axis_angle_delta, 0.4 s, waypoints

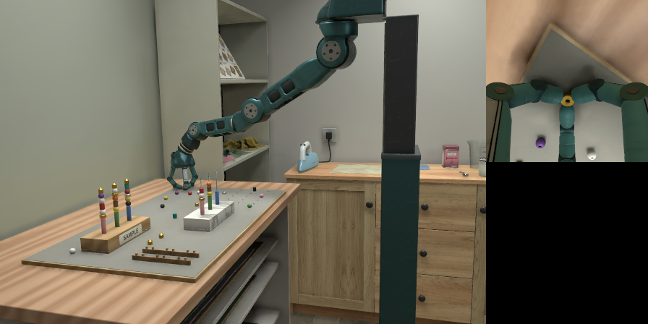R 683 -100 9, 0 0 -100, -100 -6 0, 13, tips 0 -14 136, 13 8 136, -13 8 136. Base. Camera -104 1545 405, 31 -94 -16, -95 -31 -3

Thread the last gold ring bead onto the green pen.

position: 0.0 0.0 0.0; gripper: 0.0; thumb: 0.0 0.4 -0.2; index: -0.6 -0.4 -0.4; middle: 0.6 -0.4 -0.4
base: 0.0 0.0 0.0
